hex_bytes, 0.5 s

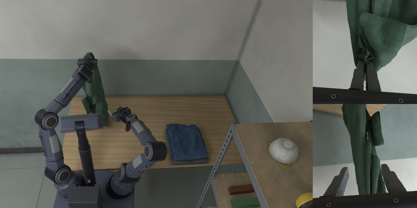R -176 1204 1164, -58 36 73, -78 1 -62, 60. L -338 941 1344, -8 22 97, -100 0 -8, 4. Base. Camera 1603, 6 70 72, 100 -8 0

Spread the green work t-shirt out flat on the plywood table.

7D186688E8917B583A754800800800800800800FFF800800800
